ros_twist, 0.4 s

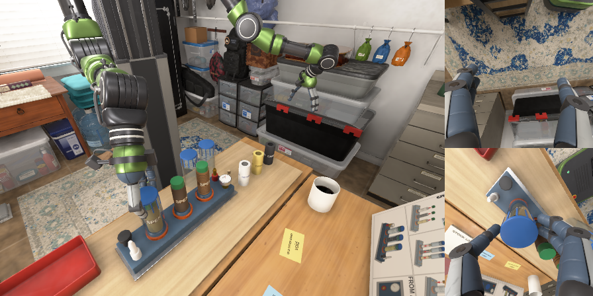R 658 -228 1016, -1 1 -100, -91 42 1, 60, tips 0 -39 145, 12 39 146, -12 39 146. L 442 593 970, 0 0 -100, -100 0 0, 126, tips 0 75 145, 12 -74 147, -12 -74 147. Base. Camera 1014 -248 1383, -68 44 -59, 55 84 -1

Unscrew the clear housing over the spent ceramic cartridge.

right_twist: {linear: {x: -0.003, y: -0.002, z: -0.002}, angular: {x: -0.01, y: -0.01, z: -1.91}}
right_gripper: {position: 0.061}
right_thumb: {thumb_x: 0.000, thumb_y: 0.000, thumb_z: 0.000}
right_index: {index_x: 0.000, index_y: 0.000, index_z: 0.000}
right_middle: {middle_x: 0.000, middle_y: 0.000, middle_z: 0.000}
left_twist: {linear: {x: 0.000, y: 0.000, z: 0.000}, angular: {x: 0.00, y: 0.00, z: 0.00}}
left_gripper: {position: 0.126}
left_thumb: {thumb_x: 0.000, thumb_y: 0.000, thumb_z: 0.000}
left_index: {index_x: 0.000, index_y: 0.000, index_z: 0.000}
left_middle: {middle_x: 0.000, middle_y: 0.000, middle_z: 0.000}
cmd_vel: {linear: {x: 0.000, y: 0.000}, angular: {z: 0.000}}
